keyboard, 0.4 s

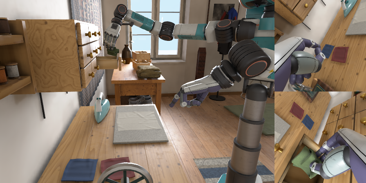R -153 92 1137, -28 94 17, -13 14 -98, 12, tips 19 33 124, 22 60 122, 4 59 124, -12 58 119, -27 76 107. L 158 241 522, -16 99 1, 85 14 -51, 0, tips 33 -78 94, 29 -110 116, 5 -29 74, -8 -26 69, -19 -28 64. Camera 570, 0 31 95, 100 0 0

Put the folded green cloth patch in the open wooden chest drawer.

R> a9 f7 w4 i1 q7 j3 x11
